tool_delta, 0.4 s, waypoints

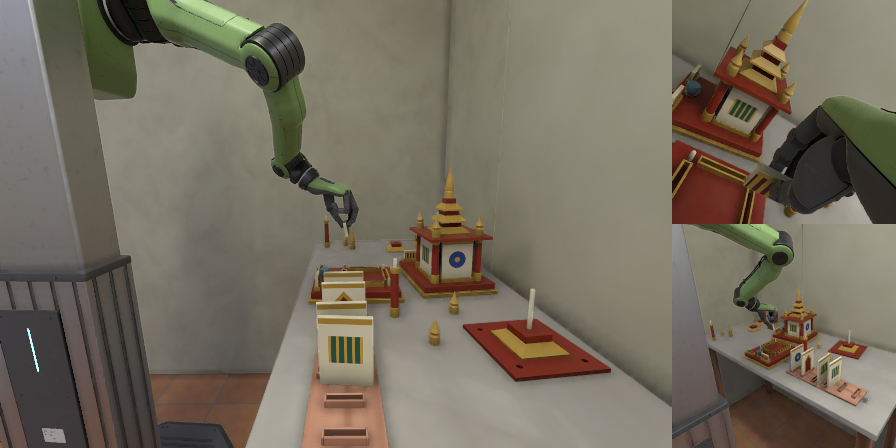R 20 153 810, 23 97 -3, 96 -23 -17, 3, tips 15 39 124, 24 56 126, 6 57 125, -10 37 63. Base. Camera 354, -1 19 98, 100 3 0

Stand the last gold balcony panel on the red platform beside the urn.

R500500500500500500497t502520492i498489496m499491496r500500500 B460496615
